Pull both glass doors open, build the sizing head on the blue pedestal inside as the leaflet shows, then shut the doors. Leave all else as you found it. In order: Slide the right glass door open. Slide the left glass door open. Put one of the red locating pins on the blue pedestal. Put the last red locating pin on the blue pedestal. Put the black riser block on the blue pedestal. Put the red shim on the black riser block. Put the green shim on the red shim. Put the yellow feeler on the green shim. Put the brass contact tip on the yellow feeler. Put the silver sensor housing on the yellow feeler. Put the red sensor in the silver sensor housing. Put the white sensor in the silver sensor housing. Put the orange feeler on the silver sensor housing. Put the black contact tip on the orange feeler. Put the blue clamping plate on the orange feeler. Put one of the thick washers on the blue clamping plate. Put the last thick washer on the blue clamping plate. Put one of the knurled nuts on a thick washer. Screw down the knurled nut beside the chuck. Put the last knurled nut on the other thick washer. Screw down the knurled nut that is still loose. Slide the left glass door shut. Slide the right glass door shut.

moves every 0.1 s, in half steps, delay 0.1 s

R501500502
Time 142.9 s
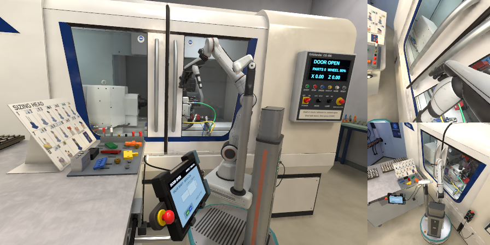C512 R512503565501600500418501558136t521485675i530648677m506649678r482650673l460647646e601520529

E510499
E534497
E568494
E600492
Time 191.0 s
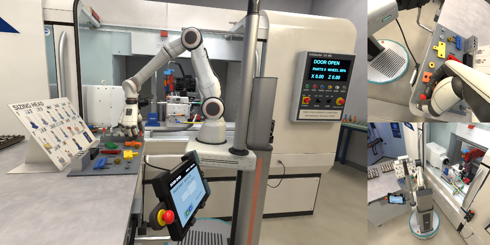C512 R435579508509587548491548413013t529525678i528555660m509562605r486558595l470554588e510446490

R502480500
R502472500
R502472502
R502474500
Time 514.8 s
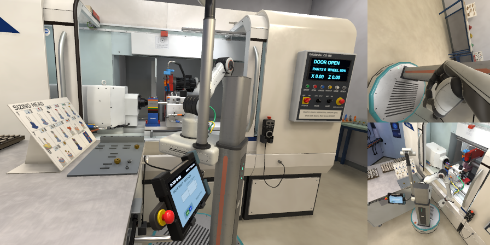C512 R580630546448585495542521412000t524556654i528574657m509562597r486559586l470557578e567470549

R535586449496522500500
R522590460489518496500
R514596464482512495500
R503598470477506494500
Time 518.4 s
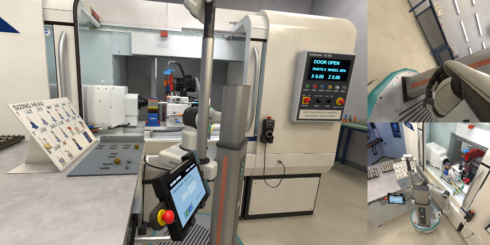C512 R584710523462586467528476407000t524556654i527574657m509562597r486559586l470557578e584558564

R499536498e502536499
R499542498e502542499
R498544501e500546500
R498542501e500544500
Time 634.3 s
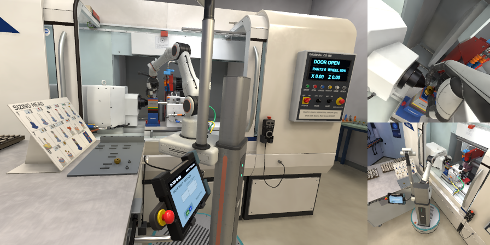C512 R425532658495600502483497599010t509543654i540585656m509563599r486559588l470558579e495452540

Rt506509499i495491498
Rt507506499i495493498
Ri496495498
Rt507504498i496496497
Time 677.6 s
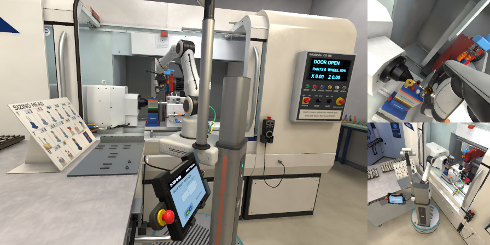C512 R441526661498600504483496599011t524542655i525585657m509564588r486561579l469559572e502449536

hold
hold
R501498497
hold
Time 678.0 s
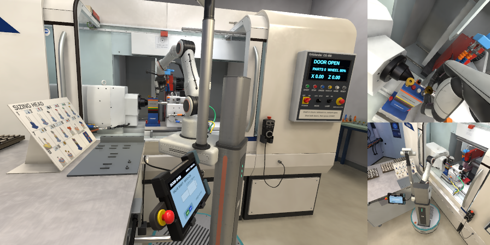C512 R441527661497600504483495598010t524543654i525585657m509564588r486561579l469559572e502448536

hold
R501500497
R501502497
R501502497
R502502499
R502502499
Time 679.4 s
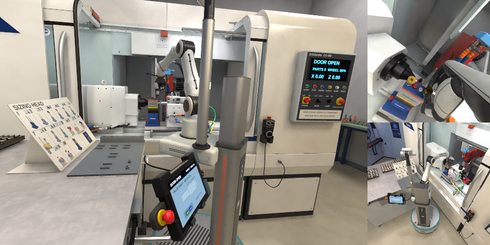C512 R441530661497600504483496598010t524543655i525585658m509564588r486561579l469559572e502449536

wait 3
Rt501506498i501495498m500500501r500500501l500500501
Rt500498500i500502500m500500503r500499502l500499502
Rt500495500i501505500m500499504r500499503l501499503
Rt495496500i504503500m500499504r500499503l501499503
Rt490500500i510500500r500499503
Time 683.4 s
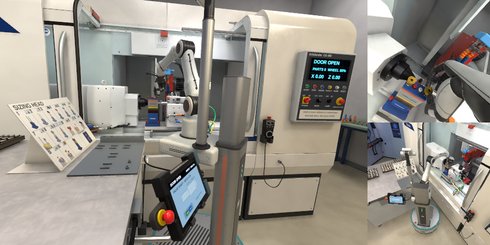C512 R441530661497600504483496598007t516545656i532584658m509563598r486559587l470558579e502449536

Rt509506497i495493496
hold
Rt503498500i499501500
Rt501495500i500504500
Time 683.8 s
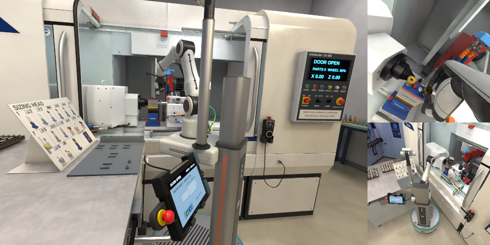C512 R441530661497600504483496598010t523543655i525586658m509563598r486559587l470558579e502449536

Rt499496500i501504500
Rt494498500i505501500
Rt489502500i511498500
R502498499t486505500i513495500
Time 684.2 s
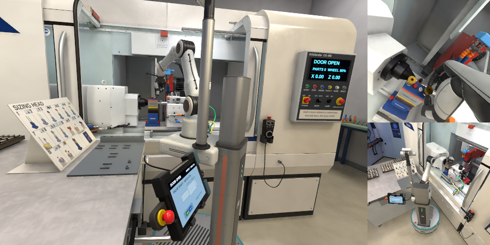C512 R441530661497600504483496598016t519539655i529589658m509563598r486559587l470558579e502449536

Rt490507499i510494499
Rt496507499i503493499
Rt503508499i498492498
Rt506509499i495491498
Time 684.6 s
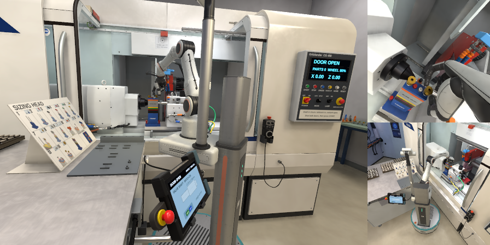C512 R441530661497600504483496598004t508547654i540581657m509563598r486559587l470558579e502449536

Rt507506499i495493497
Ri495495497
Rt507504498i495495497
Rt508504498i494495497
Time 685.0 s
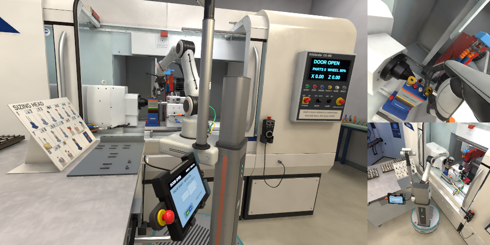C512 R441530661497600504483496598002t510549655i538580658m509563598r486559587l470558579e502449536

Rt509504498i494495497
Rt510504497i494495496
Rt510505497i495494496
Rt509506497i495494496
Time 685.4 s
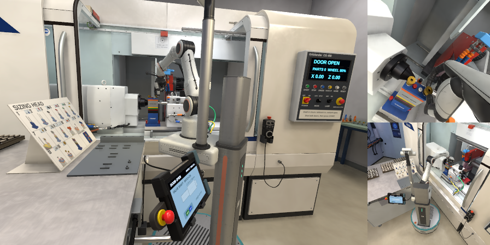C512 R441530661497600504483496598008t517544655i531584658m509563598r486559587l470558579e502449536

Rt508507498
Rt503499500i497500500
Rt502497500i499503500
Rt501496499i500504499
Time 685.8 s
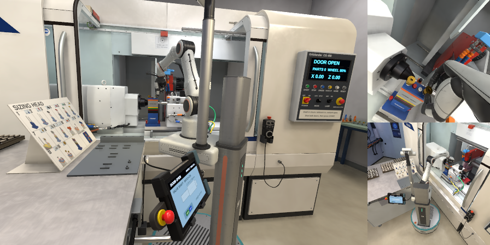C512 R441530661497600504483496598011t523542656i525586658m509563598r486559587l470558579e502449536

Rt497497499i503503499
R501498497t491500500i509500500
Rt487504500i513496500
Rt487506500i512494500
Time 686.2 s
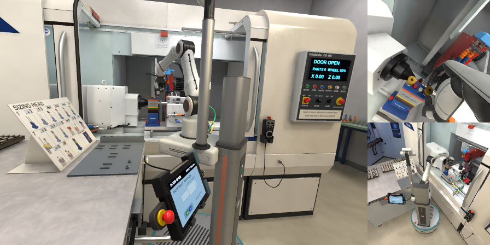C512 R441530661497600504483496598015t517540655i532589658m509563598r486559587l470558579e502449536

Rt493507500i506494500
Rt500508500i499493499
Rt505509499i495491498
Rt506508498i494492497
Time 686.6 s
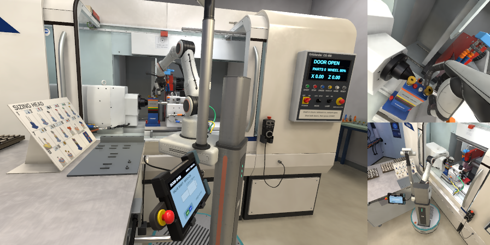C512 R441530661497600504483496598002t508548655i539581657m509563598r486559587l470558579e502449536

Rt507505498
Ri496494497
Rt508504498i495495497
Rt509504498i495495497
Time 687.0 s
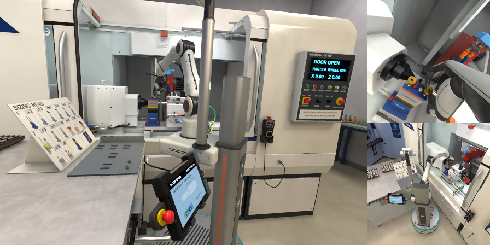C512 R441530661497600504483495598003t511548655i537581658m509563598r486559587l470558579e502449536

Rt510504497i494495496
Rt510505497i494494496
Rt509506497i494494496
Rt508507497i496493496
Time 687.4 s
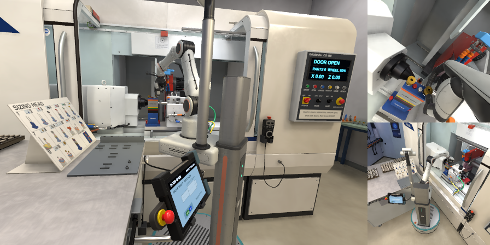C512 R441530661497600504483496598008t519544655i529585658m509563598r486559587l470558579e502449536

Ri498493497
Rt502498500i499502500
Rt501495500i500505500
Rt499496500i502504500
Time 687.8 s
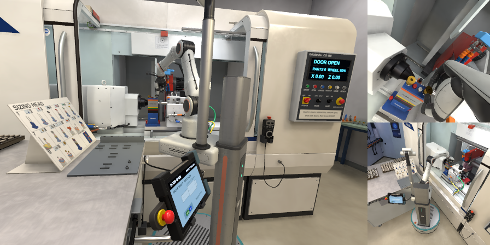C512 R441530661497600504483496598011t523542655i525587658m509563598r486559587l470558579e502449536

Rt493498500i506501500
Rt488502500i511497500
Rt486506499i513494499
Rt491507499i509494499
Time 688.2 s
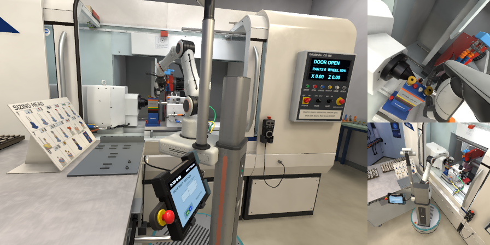C512 R441530661497600504483496598013t514540655i535587658m509563598r486559587l470558579e502449536

Rt497507500i502494499
Rt503508499i496492498
Rt506509498i494491497
Rt507506499
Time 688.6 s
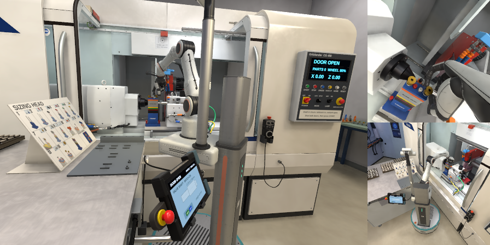C512 R441530661497600504483496598002t509549655i539581657m509563598r486559587l470558579e502449536

Rt507505499i496494498
Rt507504498i495495497
Rt508504498i494495497
Rt510504497i494495496
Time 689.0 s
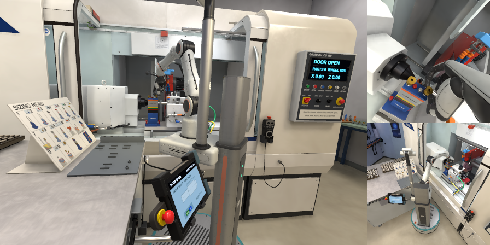C512 R441530661497600504483495598004t511547655i536582658m509563598r486559587l470558579e502449536

Rt510505497i494495496
Rt510505497i494494496
Rt509506497
Rt507507497i497493497
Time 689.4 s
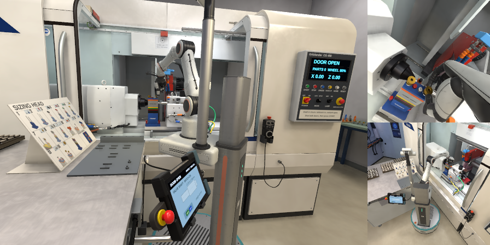C512 R441530661497600504483496598009t520544655i528585658m509563598r486559587l470558579e502449536

Rt503499500i498501500
Rt501496500i499504500
Rt500496500
Rt496497500i505502500
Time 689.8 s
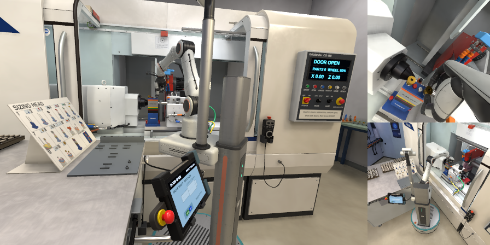C512 R441530661497600504483496598013t523541655i525588658m509563598r486559587l470558579e502449536

Rt490501500i510499500
Rt486504500i513496500
Rt488506500i511494500
Rt495507499i505494499
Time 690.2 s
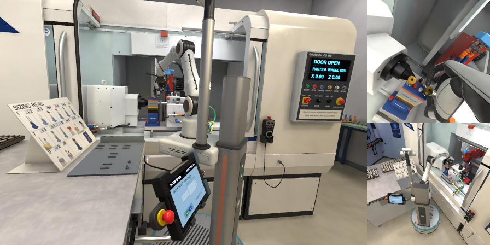C512 R441530661497600504483496598013t513541655i535588658m509563598r486559587l470558579e502449536

Rt501508499i498492498
Rt506509498i495491497
Rt507506499i495493498
hold
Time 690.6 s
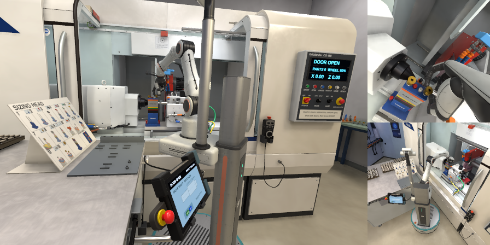C512 R441530661497600504483496598001t510549655i539580657m509563598r486559587l470558579e502449536

Rt507504499i495495497
R501500497t508504498i495495496
Rt509504497i494495496
Rt510504497i494495496
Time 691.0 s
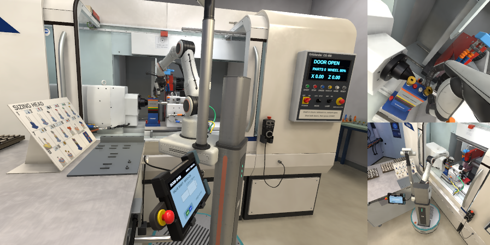C512 R441530661497600504483495598004t512547655i536582658m509563598r486559587l470558579e502449536

Rt510505498i493495497
Rt510506498
Ri496493497
Rt504499500i497500500
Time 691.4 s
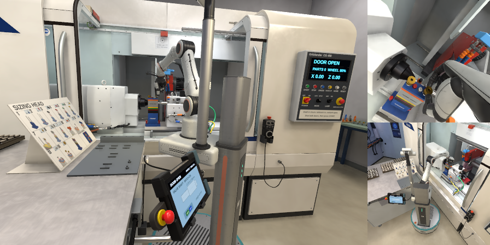C512 R441530661497600504483496598009t521543655i527585658m509563598r486559587l470558579e502449536

Rt502497499i498502499
Rt501496499i500504499
Rt499497500i503503500
Rt493499500i508500500
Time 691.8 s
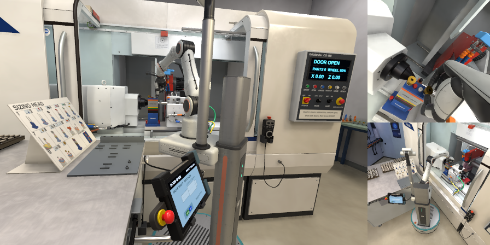C512 R441530661497600504483496598015t523540655i525589657m509563598r486559587l470558579e502449536

Rt487503500i512497500
Rt486506500i512494500
Rt491507500i507494500
Rt499507500i501493499
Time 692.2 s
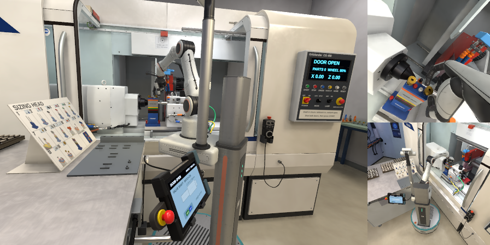C512 R441530661497600504483496598009t508543655i539585658m509563598r486559587l470558579e502449536

Rt505509499i496492498
Rt507509498i495491497
Rt507505499i496494498
Ri496495497
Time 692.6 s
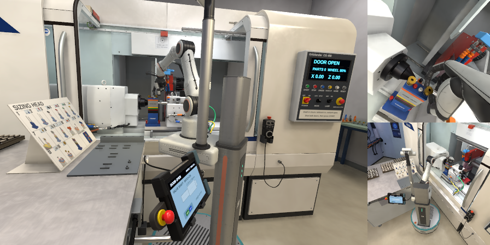C512 R441530661497600504483496598001t510549655i538580658m509563598r486559587l470558579e502449536

Rt508504498i495495497
Rt508504497i494495496
Rt509504497i493495496
Rt510505497i494495496
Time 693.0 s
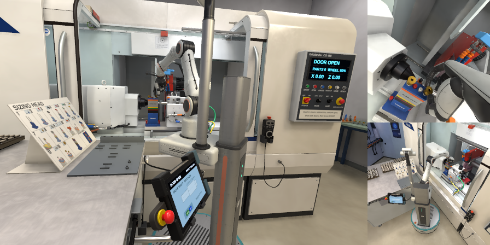C512 R441530661497600504483496598005t514546655i534583658m509563598r486559587l470558579e502449536

Rt510505497i495494496
Rt509506497i496494497
hold
Rt503498500i498501500
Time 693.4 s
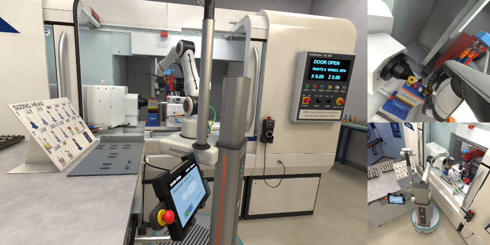C512 R441530661497600504483496598009t522543655i526585658m509563598r486559587l470558579e502449536

Rt501496500i499504500
Rt500496500i501504500
Rt494498500i505502500
Rt489501500i511498500
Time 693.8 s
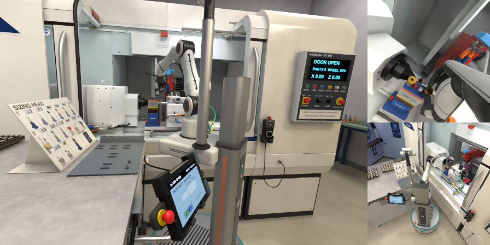C512 R441530661497600504483496598015t523539655i526589658m509563598r486559587l470558579e502449536

Rt486505500i513495500
Rt490507499i510494499
Rt496507500i503494499
Rt502508499i497492498
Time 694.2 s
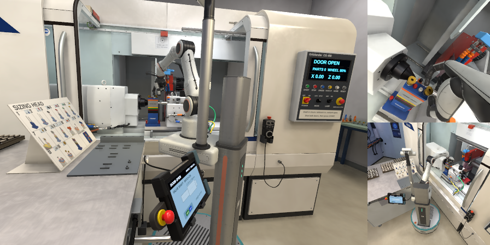C512 R441530661497600504483496598007t508545655i541584658m509563598r486559587l470558579e502449536

Rt506509498i495491497
Rt507506499i495493498
hold
Rt507504498i495495497
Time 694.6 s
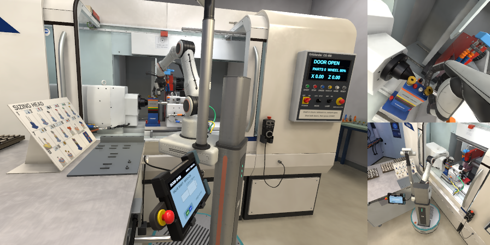C512 R441530661497600504483495598002t510548655i538581658m509563598r486559587l470558579e502449536

Rt508504497i494495496
Rt509504497i493495496
Rt510505497i494495496
Rt509506497i495494496
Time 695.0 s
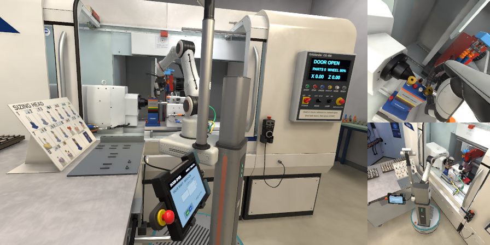C512 R441530661497600504483496598007t515545655i532584658m509563598r486559587l470558579e502449536

Rt509506497i496494496
R501498497i497493497
Rt503499500i498500500
Rt501496500i499503500
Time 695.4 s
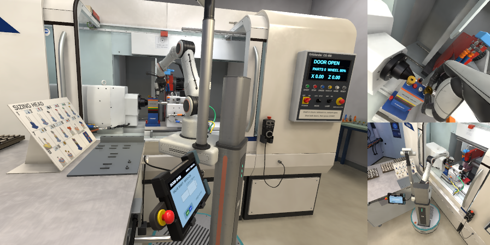C512 R441531661497600504483496598009t523543655i526585658m509563598r486559587l470558579e502449536

Rt501495500i500504500
Rt497497500i503503500
Rt491500500i508500500
Rt486504500i512496500
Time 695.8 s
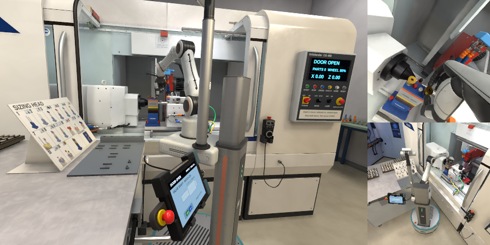C512 R441530661497600504483496598016t522539655i527589658m509563598r486559587l470558579e502449536

Rt487507500i512494500
Rt493507499i506494499
Rt501508499i500493498
Rt505509498i495491497
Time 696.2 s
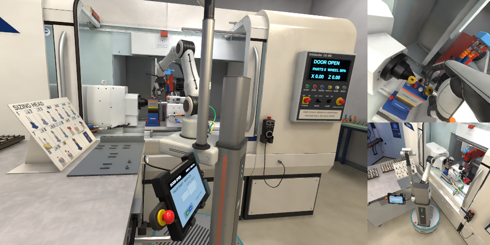C512 R441530661497600504483496598007t507545655i540584658m509563598r486559587l470558579e502449536

Rt506508499i495492498
Rt507505499i496494498
Ri496495497
Rt508504498i495495497
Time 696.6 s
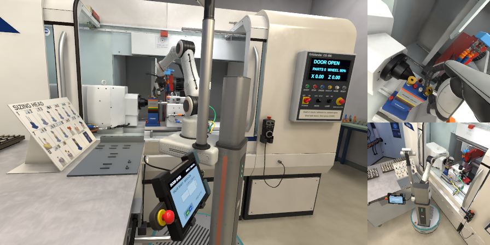C512 R441530661497600504483495598001t510549655i538580658m509563598r486559587l470558579e502449536

Rt509504498i494495497
Rt510504497i494495496
Rt511505497i494495496
Rt510506497i494494496
